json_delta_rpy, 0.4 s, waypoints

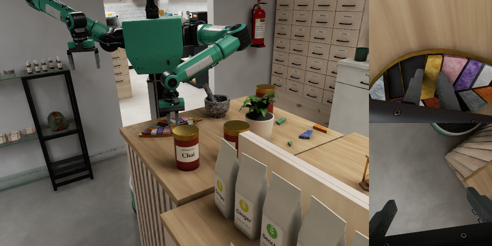R 393 -312 289, 0 0 -100, 0 100 0, 110. L 570 94 38, 0 0 -100, 8 -100 0, 23. Base. Camera 1763 156 581, -91 -1 -41, 2 100 -5

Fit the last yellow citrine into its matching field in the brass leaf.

{"right": {"position": {"x": -0.2, "y": 0.3, "z": 0.1}, "rotation": {"roll": 0.0, "pitch": -0.1, "yaw": 0.0}}, "left": {"position": {"x": 0.1, "y": 0.0, "z": -3.0}, "rotation": {"roll": 0.0, "pitch": -0.1, "yaw": 0.0}, "grip": 0.35}, "base": {"forward": 0.5, "left": 0.2, "turn_left": 0.0}}
